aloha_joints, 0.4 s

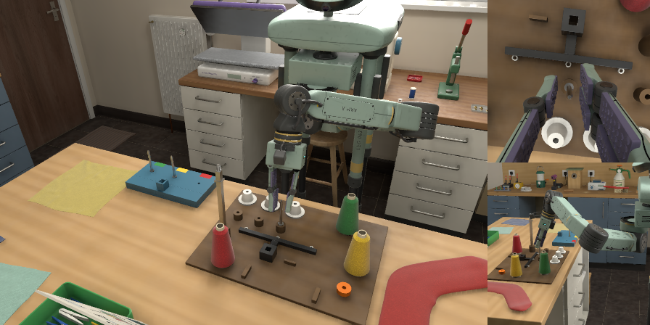R joints -67 104 65 117 83 95 -59, 693 49 999, 34 4 -94, 11 -99 0, 24. Torso joints 602. Base. Camera 1388 294 1576, -76 -37 -53, -42 91 -3
[-1.177, 1.819, 1.135, 2.037, 1.449, 1.652, -1.027, 0.20, 0.602, 0.000, 0.000, 0.000]

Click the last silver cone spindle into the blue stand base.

[-1.192, 1.767, 1.215, 2.104, 1.526, 1.595, -1.056, 0.20, 0.602, 0.000, 0.000, 0.000]
